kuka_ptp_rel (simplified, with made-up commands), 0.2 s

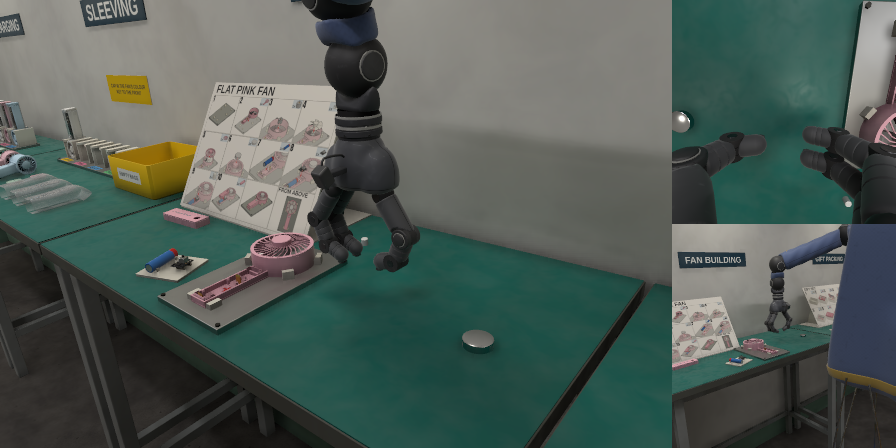R joints 117 45 -125 112 -69 12 75, 707 -297 62, -2 0 -100, 20 98 0, 40, tips 0 -32 159, 15 30 160, -15 30 160. Torso joints 595. Base. Camera 148 -634 376, 77 52 -36, 54 -84 -7

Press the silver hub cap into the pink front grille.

PTP_REL {A1 1.36, A2 4.10, A3 -1.73, A4 0.43, A5 -0.53, A6 -0.70, A7 -4.16}
